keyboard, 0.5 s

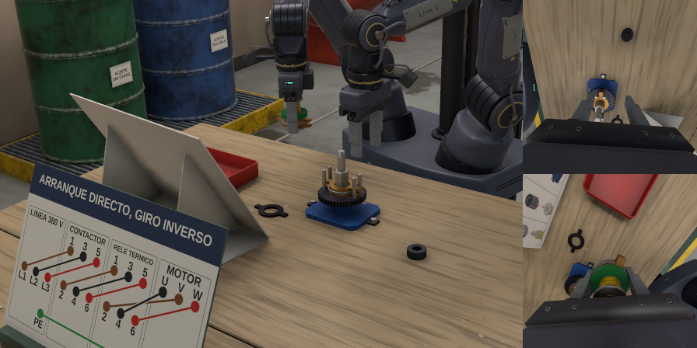R 36 596 1599, 0 100 0, 13 0 99, 57. L 167 579 1405, 0 100 0, -64 0 -77, 56. Base. Camera 759, -2 41 91, 100 6 0

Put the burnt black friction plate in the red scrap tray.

R> d54 s77 x12 L> d63 f59 s99 x1
